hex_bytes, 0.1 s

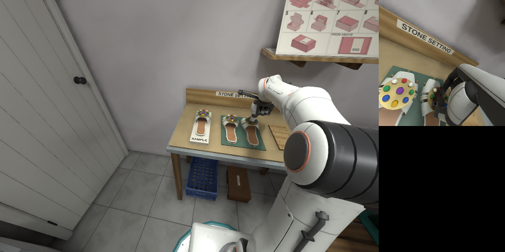R 386 466 621, 0 100 0, 54 0 84, 2, tips 24 48 155, 26 78 158, 9 63 92, -14 60 82, -30 58 74. Base. Camera 1364, 0 64 77, 100 0 0

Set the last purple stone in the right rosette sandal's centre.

7FD7FB807800800800FFF800800800800800800800800800800800800800800800800800800
